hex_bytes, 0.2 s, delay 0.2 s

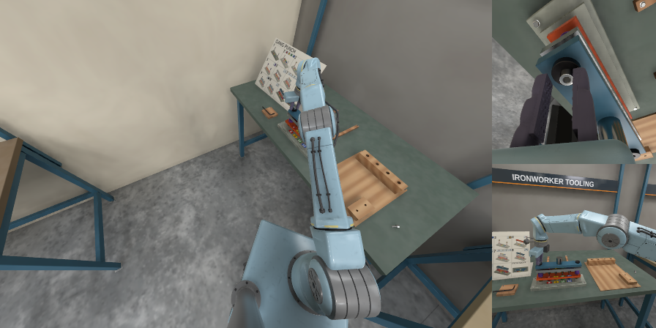R 261 550 710, 1 99 10, 99 -3 16, 22. Camera 699, 0 84 54, 100 0 0

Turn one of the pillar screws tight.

7E880A65C7FD8007F9A3C
